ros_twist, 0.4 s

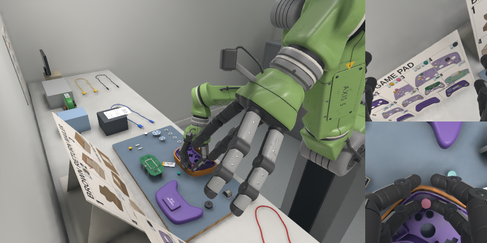R 476 -30 54, 23 29 -93, 79 -61 0, 10, tips 18 -13 147, 18 13 147, -18 13 147, -18 -14 146. L 554 361 401, 64 12 -76, -16 -94 -29, 126, tips 18 74 147, 18 -74 147, -18 -74 147, -18 74 147. Base. Camera 654 596 622, -19 -84 -51, -98 22 0

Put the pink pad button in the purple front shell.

right_twist: {linear: {x: -0.001, y: 0.002, z: 0.014}, angular: {x: 0.00, y: 0.00, z: 0.00}}
right_gripper: {position: 0.010}
right_thumb: {thumb_x: 0.000, thumb_y: 0.000, thumb_z: 0.000}
right_index: {index_x: 0.000, index_y: 0.000, index_z: 0.000}
right_middle: {middle_x: 0.000, middle_y: 0.001, middle_z: -0.002}
right_ring: {ring_x: 0.000, ring_y: 0.000, ring_z: 0.000}
left_twist: {linear: {x: 0.001, y: 0.000, z: 0.000}, angular: {x: 0.00, y: 0.00, z: 0.00}}
left_gripper: {position: 0.126}
left_thumb: {thumb_x: 0.000, thumb_y: 0.000, thumb_z: 0.000}
left_index: {index_x: 0.000, index_y: 0.000, index_z: 0.000}
left_middle: {middle_x: 0.000, middle_y: 0.000, middle_z: 0.000}
left_ring: {ring_x: 0.000, ring_y: 0.000, ring_z: 0.000}
cmd_vel: {linear: {x: 0.000, y: 0.000}, angular: {z: 0.000}}
